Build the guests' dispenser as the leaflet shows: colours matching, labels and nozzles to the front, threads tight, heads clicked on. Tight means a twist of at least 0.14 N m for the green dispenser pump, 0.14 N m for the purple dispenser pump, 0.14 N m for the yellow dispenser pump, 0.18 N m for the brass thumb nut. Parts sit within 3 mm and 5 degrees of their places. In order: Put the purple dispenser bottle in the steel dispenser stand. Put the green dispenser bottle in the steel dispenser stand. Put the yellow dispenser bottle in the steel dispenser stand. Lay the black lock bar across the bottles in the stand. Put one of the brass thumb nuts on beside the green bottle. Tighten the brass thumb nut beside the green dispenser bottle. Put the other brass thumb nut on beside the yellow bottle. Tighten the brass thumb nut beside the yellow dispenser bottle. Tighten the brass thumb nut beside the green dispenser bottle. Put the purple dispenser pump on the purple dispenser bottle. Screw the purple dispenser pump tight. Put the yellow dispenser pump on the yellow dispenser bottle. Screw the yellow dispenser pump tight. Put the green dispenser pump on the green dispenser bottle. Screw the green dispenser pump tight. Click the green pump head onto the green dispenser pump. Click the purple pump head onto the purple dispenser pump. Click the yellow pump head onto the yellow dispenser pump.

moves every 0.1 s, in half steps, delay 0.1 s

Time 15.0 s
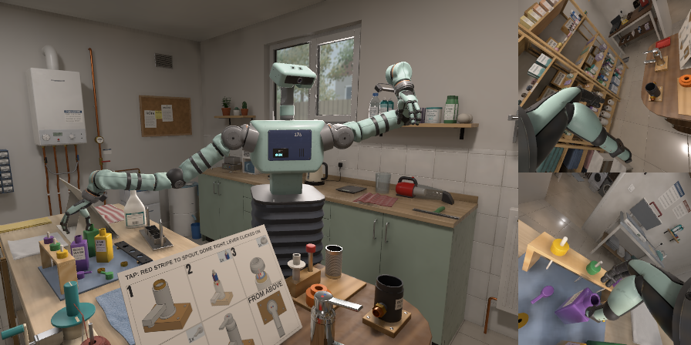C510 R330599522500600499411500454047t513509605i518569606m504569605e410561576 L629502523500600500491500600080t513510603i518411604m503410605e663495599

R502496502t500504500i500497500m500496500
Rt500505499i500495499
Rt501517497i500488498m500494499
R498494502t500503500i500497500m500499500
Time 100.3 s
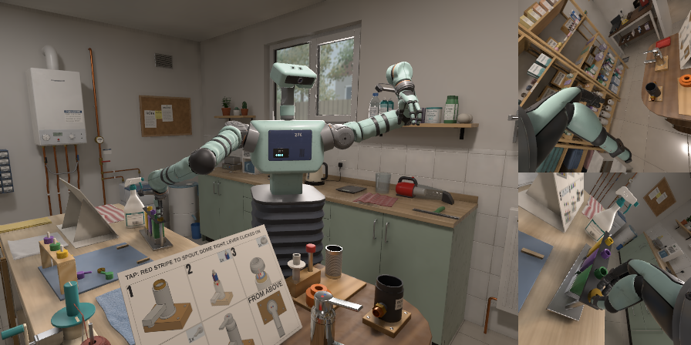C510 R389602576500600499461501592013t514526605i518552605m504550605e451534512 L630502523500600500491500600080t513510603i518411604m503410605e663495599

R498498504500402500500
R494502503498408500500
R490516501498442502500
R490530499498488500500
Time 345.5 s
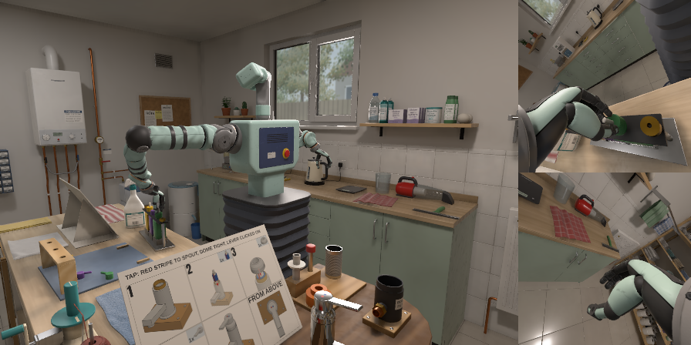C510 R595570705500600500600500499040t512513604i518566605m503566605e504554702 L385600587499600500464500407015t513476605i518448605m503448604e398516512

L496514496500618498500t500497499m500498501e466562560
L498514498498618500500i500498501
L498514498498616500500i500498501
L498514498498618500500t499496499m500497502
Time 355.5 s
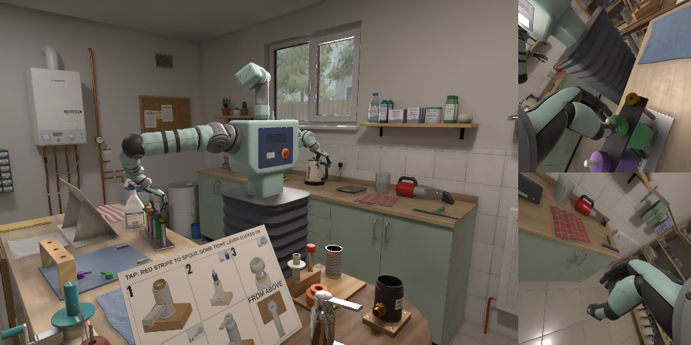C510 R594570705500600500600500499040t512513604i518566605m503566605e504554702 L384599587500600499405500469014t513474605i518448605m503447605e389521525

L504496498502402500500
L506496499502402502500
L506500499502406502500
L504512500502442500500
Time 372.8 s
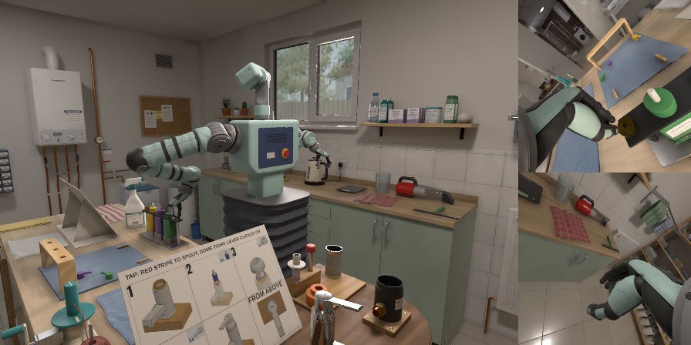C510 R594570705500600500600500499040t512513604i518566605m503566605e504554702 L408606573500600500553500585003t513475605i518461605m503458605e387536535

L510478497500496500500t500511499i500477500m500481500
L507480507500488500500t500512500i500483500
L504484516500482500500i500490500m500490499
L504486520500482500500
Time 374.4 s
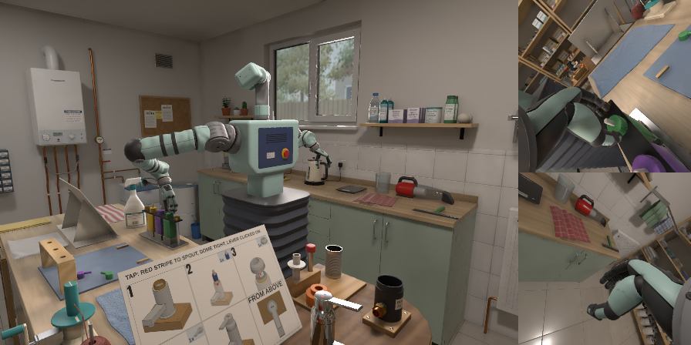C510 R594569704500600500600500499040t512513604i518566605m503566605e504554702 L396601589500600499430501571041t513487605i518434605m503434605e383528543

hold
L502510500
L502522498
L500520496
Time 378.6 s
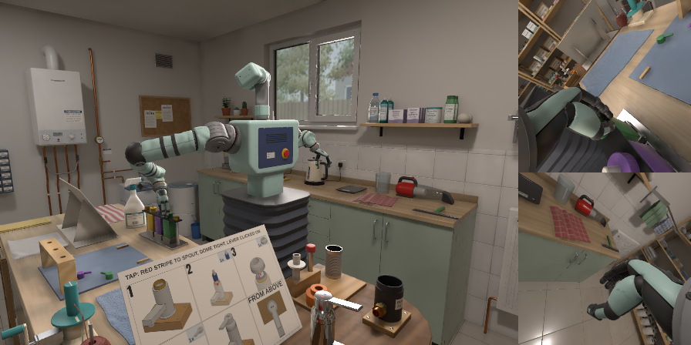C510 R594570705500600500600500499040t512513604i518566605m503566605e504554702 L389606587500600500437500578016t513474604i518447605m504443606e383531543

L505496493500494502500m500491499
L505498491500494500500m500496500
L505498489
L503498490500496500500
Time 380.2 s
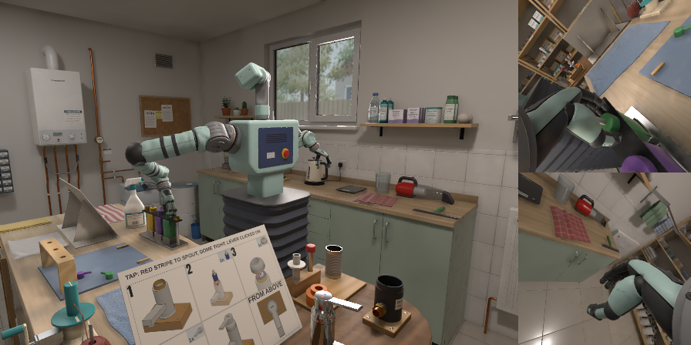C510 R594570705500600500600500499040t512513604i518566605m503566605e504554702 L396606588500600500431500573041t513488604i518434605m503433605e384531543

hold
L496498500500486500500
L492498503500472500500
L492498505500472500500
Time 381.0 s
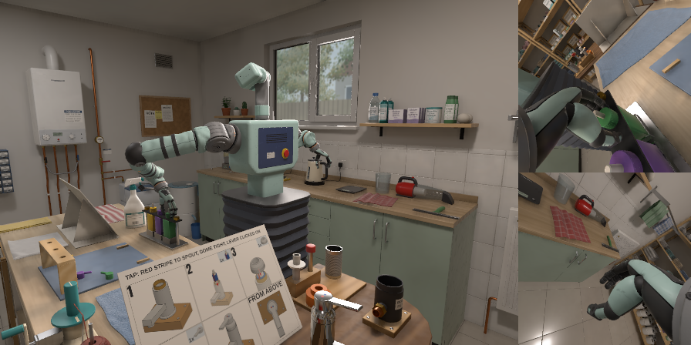C510 R594570705500600500600500499040t512513604i518566605m503566605e504554702 L393606590500600500418500557042t513488604i518432605m503432605e384531542

L487496509i499504500m500503500
L485498510i499507500m500506499
L483498510i499509500
L485498508i499512500m501510499
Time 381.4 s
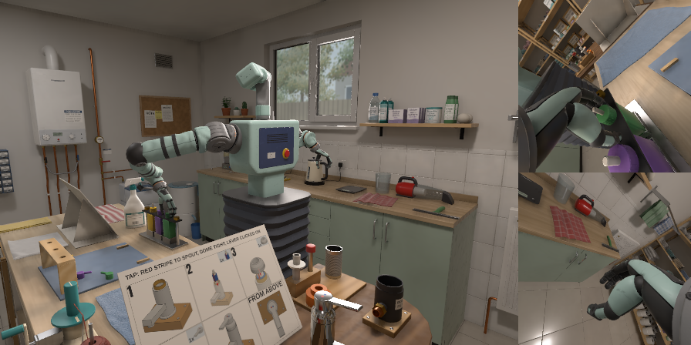C510 R595570704500600500600500499040t512513604i518566605m503566605e504554702 L392606592501600500418500557048t513488604i518426605m503427606e383532544

Li499515499m501513498
Li499517499m501515498
Li499519499m501516497
Li499520498m502517497
Lt500502500i498521498m502518497
Lt500501500i498522497m502519496
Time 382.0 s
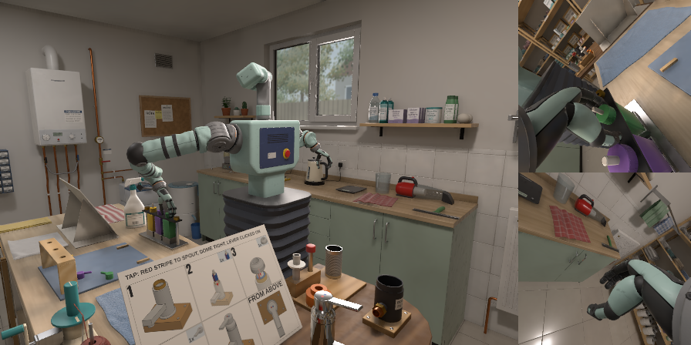C510 R595570704500600500600500499040t512513604i518566605m503566605e504554702 L392606592501600500418500557047t513487604i518426605m503427606e383532544

Li498522497m501519496
Li499522497
Lm501515496
hold
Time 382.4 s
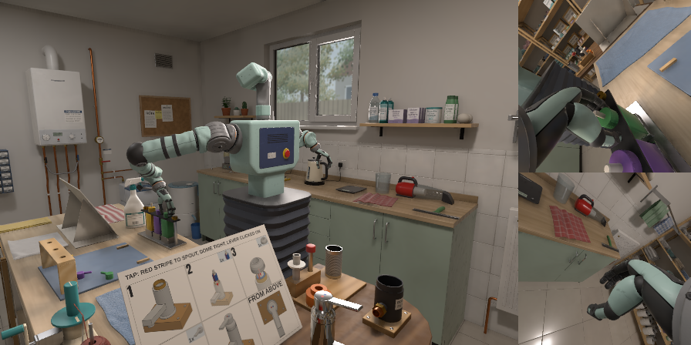C510 R595570704500600500600500499040t512513604i518566605m503566605e504554702 L391606592500600500418500557039t513488604i517436605m504436605e383532544

Li499513497m500509497
Li499512497
L500496502500496500500m500508497
L510496497500494500500i499511498m501507497
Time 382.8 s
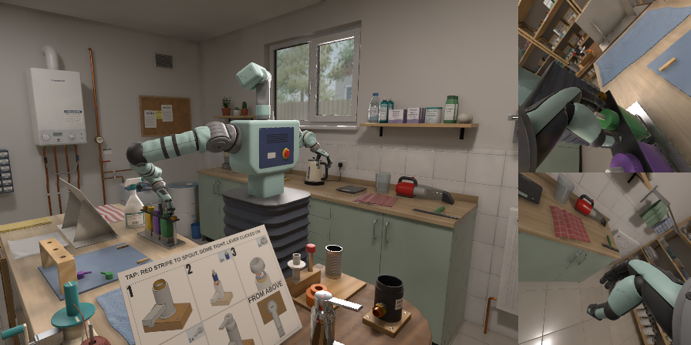C510 R595570704500600500600500499040t512513604i518566605m503566605e504554702 L391606592500600500418500557037t513488604i518438605m503438605e383532544

L516496494500494500500i499508498m501504498
L519494492500494500500i499504499m500500499
L521494490500494500500i499500500m500495501
L523494488t500499500i500497501m499492503
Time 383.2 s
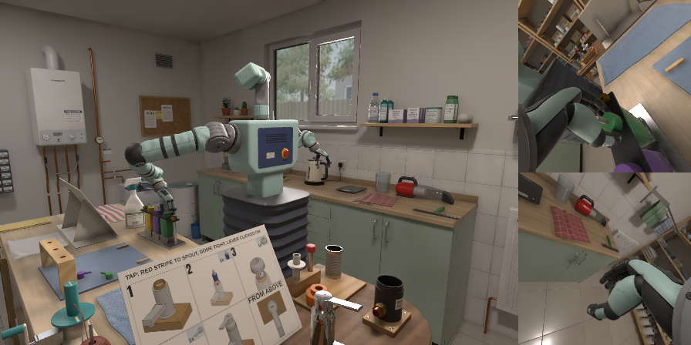C510 R594570705501600500600499499040t512513604i518566605m503566605e504554702 L394606591500600500415500553031t513488604i517446603m504444602e384531541

L515496490500498500500i501492502m499492503
Lt500494500i501490502
Lt500491500i501492501
R504498498 Lt500490500i501493500
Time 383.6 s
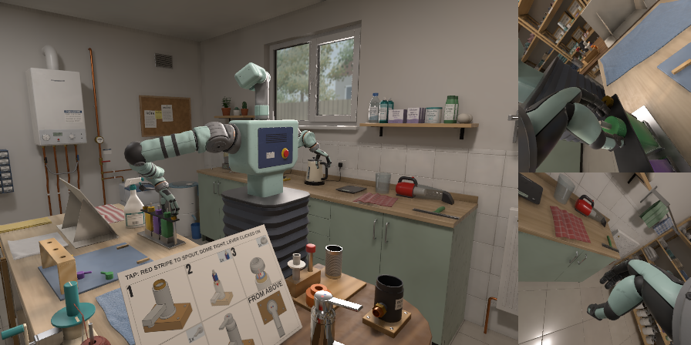C510 R594570705500600500600500499040t512513604i518566605m503566605e504554702 L396606589500600500414500551044t513494604i517440605m503435605e384530539

Lt500489500i501493500
L502498498t500489499i501492500
L494498503t500488499i501492500
L490498505t500489499i501492500
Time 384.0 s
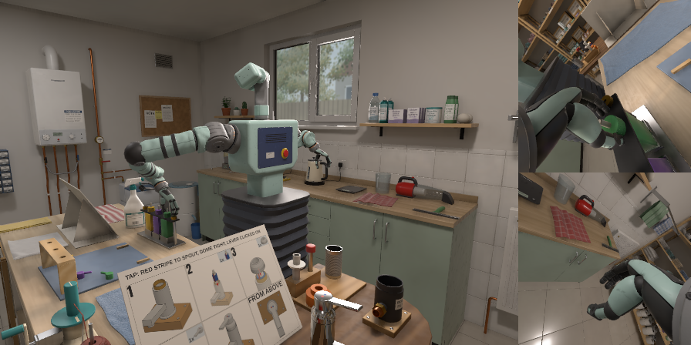C510 R594570705500600500600500499040t512513604i518566605m503566605e505554702 L395606590500600500414500551043t513491605i517437605m503434605e384530540

L490498505t500491499
Li500499501
Li499503501
Lt500498500i499504500
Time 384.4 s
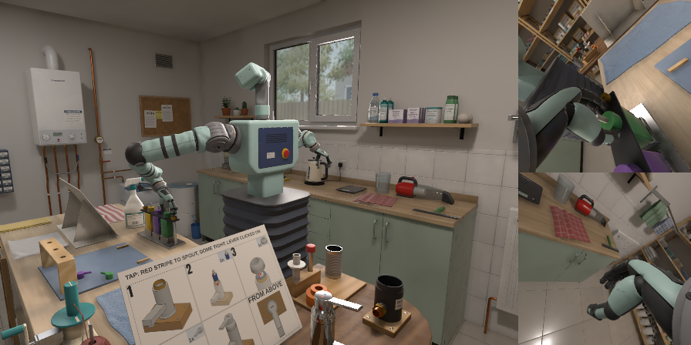C510 R594570705500600500600500499040t512513604i518566605m503566605e504554702 L393606591501600500414500551038t513483604i518429605m503434605e384531541

L502496500t500499500
hold
Lt500501500
Li500505500m500505500
Lt500501500
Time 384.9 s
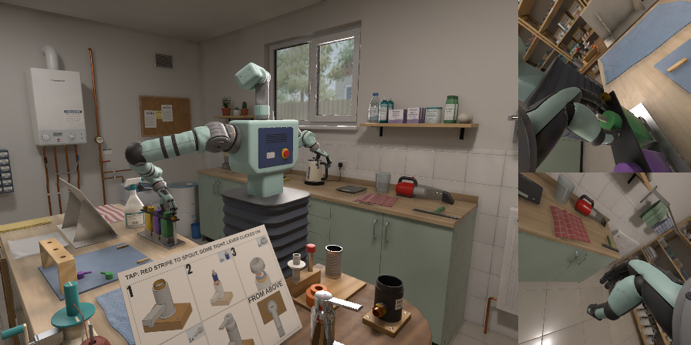C510 R594570705500600500600500499040t512513604i518566605m503566605e504554702 L393606591500600500414500551036t513483604i517434605m503434605e384531541

Lt500501500i500505500m500505500
Li500505500m500505500
Li500505500m500505500
Li500505500m500506500
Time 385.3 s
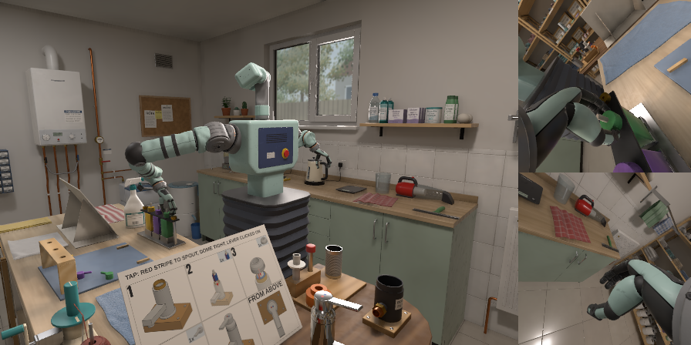C510 R594570705500600500600500499040t512513604i518566605m503566605e504554702 L393606591500600500414500551032t512484604i517439605m503440605e384531542

Li500505500m500506500
Li501500500m500506500
Li500499500m500503500
Lt501487498i500507498m500503498
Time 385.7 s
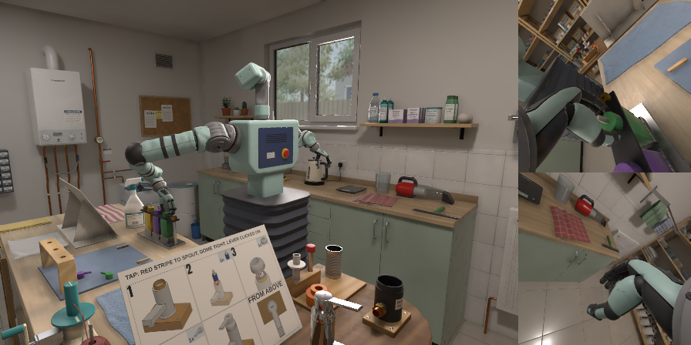C510 R594570705500600500600500499040t512513604i518566605m503566605e504554702 L393606591500600500414500551028t512486604i518443605m503447606e384531542

Lt502476495i499514496m501506497
Lt502480496i500512497
L502498498500510500500t501480495i499512496m501507497
L502498500500530502500t501479494i499514495m500508496
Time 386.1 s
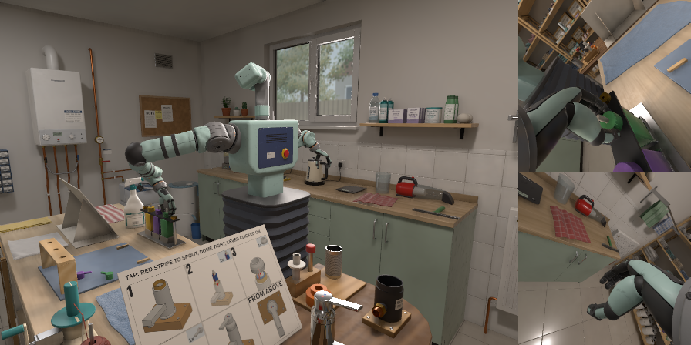C510 R594570705500600500600500499040t512513604i518566605m503566605e504554702 L393606591500600500415500552024t513483604i518444605m504446606e384531542

L502498500500544502500
L502498500500548500500t501476492i500516494m500509496
L502496500500548500500t500473491i500518493
L502498500500548500500t498472490i500520492m501509496
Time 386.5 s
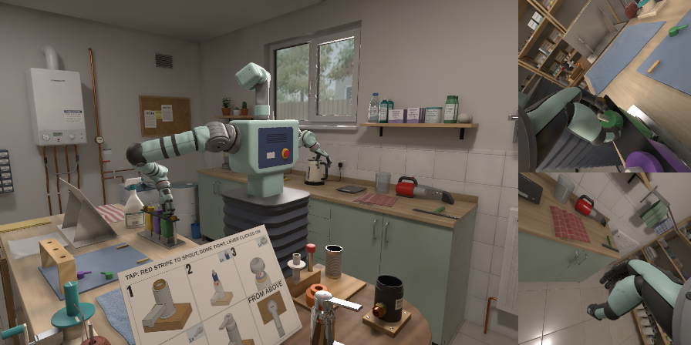C510 R594570705500600500600500499040t512513604i518566605m503566605e504554702 L393606591500600500435500576023t517481604i518444605m503448605e383532545

L502498498500536500500i499521492m501508497
L500496498500518500500t494473490m501507497
Lm501506497
hold
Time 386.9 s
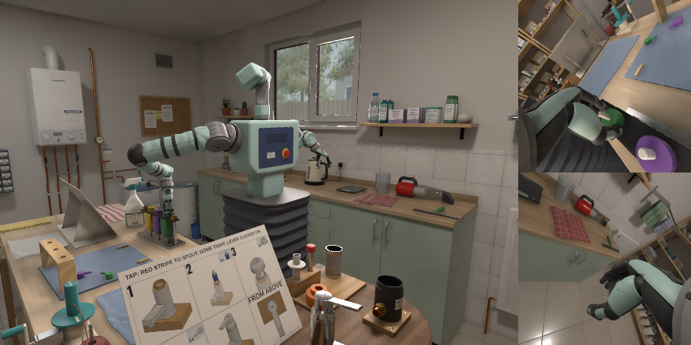C510 R595570705500600500600500499040t512513604i518566605m503566605e504554702 L394606591500600500453500588021t520481604i516443605m503450604e383532548

Lt491473490i501522492
Lt496486497i501512497m501503499
Lt501500500i499500500m500501500
Lt500501500i499499500m500499500
Lt499501500i499499500m500498500
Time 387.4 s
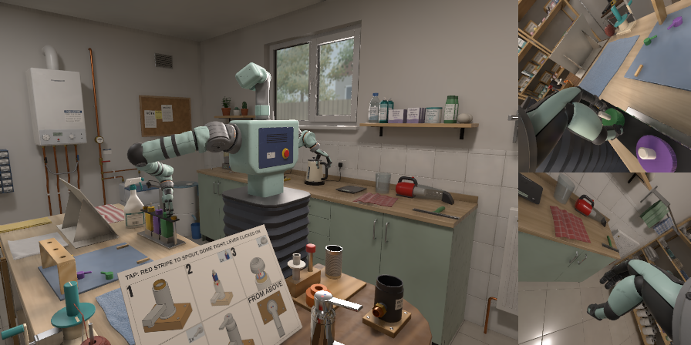C510 R595570705500600500600500499040t512513604i518566605m503566605e504554702 L394606591500600500453500588024t521482604i516442606m503449605e383532548

Lt499502500i500499500m500498500
Lt499503500i500498500m500497500
Lt497507500i500492500m500489500
Lt495506500i501489499m501487499
Lt494504500i501493499m501485499
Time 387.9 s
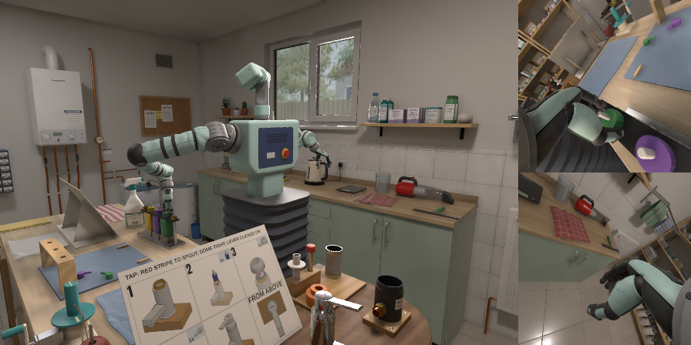C510 R594570705500600500600500499040t512513604i518566605m503566605e504554702 L393606591500600500453500588032t520485604i516438606m503444605e383532548

Li501499500m500493500
Lt497500500
Lm500501501
hold
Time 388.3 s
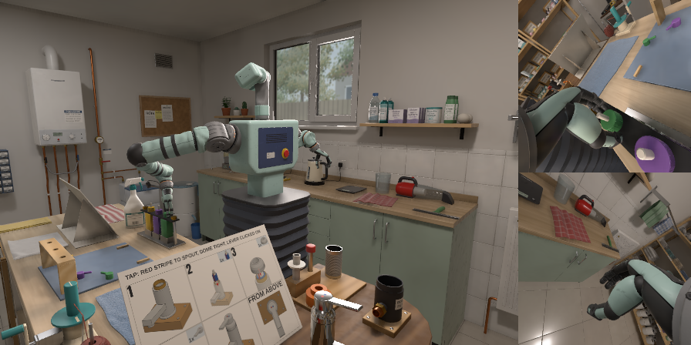C510 R594570705500600500600500499040t512513604i518566605m503566605e504554702 L393606591500600500453500588045t514489604i517432605m503432605e383532548

hold
L502486498
L502468498
L499450494500490500500
L497434486500472500500
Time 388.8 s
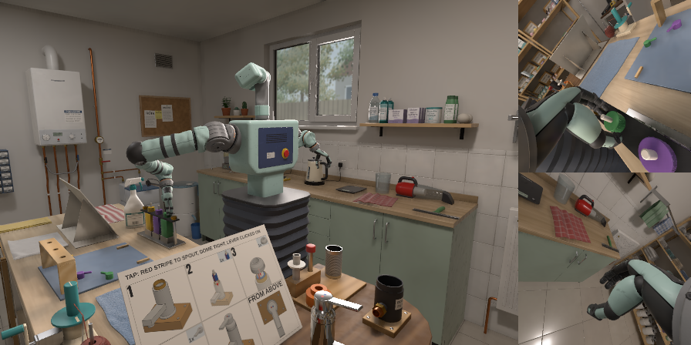C510 R594570705500600500600500499040t512513604i518566605m503566605e504554702 L393603591500600500453500588044t513489604i517433606m503432605e382530548

L494438477500456500500
L491456469498444500500
L491470467498436498500
L491478467500434498500
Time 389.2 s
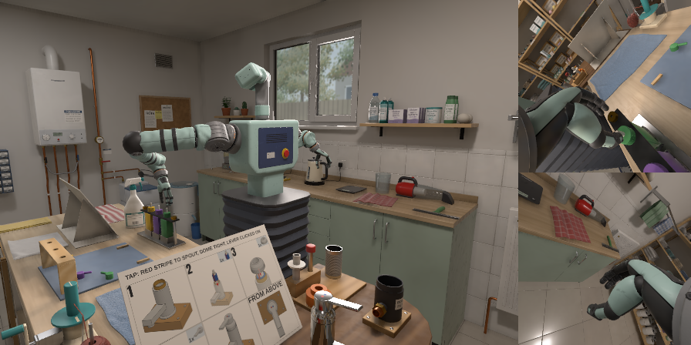C510 R594570705500600500600500499040t512513604i518566605m503566605e504554702 L392591587499600500428499570044t513489604i517433606m504432605e383520539

L489482467500436500500
L491484469500438500500
L491486469500436500500
L491488469500436500500
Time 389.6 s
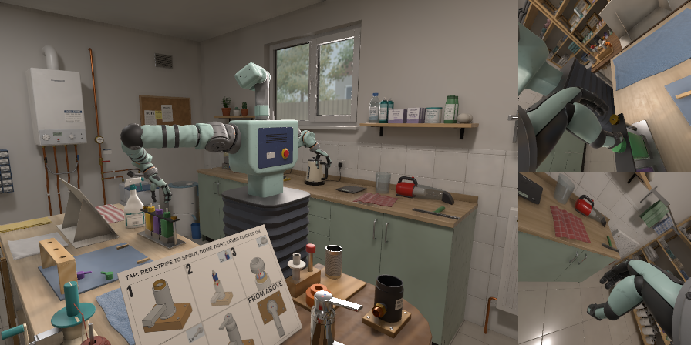C510 R594569705500600500600500499040t512513604i518566605m503566605e504554702 L389587580500600500404500527044t513489604i517433606m504432605e388513527

L491490469500438500500
L491492469502438500500
L493498473502448500500
L496506480500462500500
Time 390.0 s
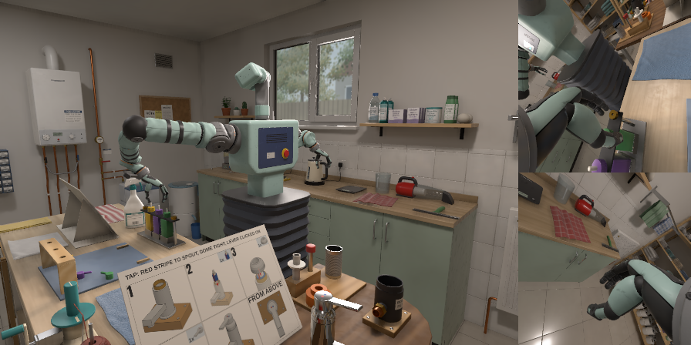C510 R594570705500600500600500499040t512513604i518566605m503566605e504554702 L387585573500600500403500478044t513489604i517433606m504432605e395505517

L497506488500478500500
L500502496500492500500
hold
hold
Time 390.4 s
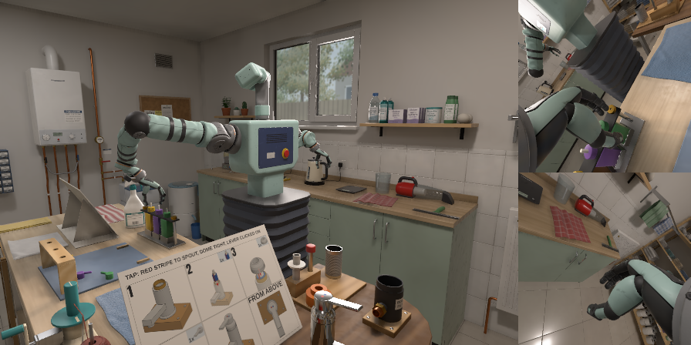C510 R594570704500600500600500499040t512513604i518566605m503566605e504554702 L386587570500600500409500459044t513489604i517433606m504432605e397503514

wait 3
L504496500
hold
L504496500
hold
hold
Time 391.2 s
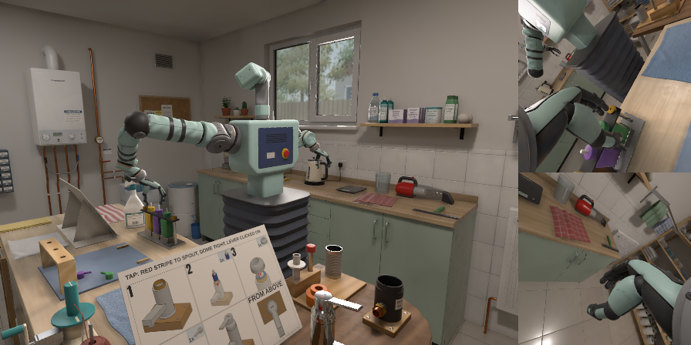C510 R594570705500600500600500499040t512513604i518566605m503566605e504554702 L386587570500600500409500460044t513489604i517433606m504432605e397502514

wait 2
Le503514492
Le507522485
Le505522489
Le505524489
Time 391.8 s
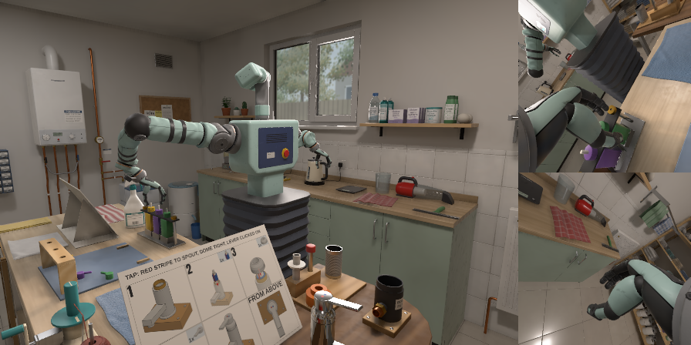C510 R594570705500600500600500499040t512513604i518566605m503566605e504554702 L386587570500600500409500460044t513489604i517433606m504432605e398505513

Le508534483
Le510540481
Le512548481
Re500500502 L502498502e514560483
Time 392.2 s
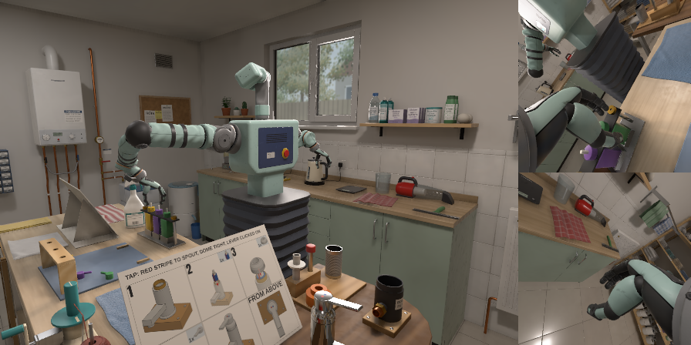C510 R594569705500600500600500499040t512513604i518566605m503566605e504554702 L386587570500600500408500460044t513489604i517433606m504432605e400512510

Le517574484
Le521578486
L502496500e517564492
L502498500e508536499
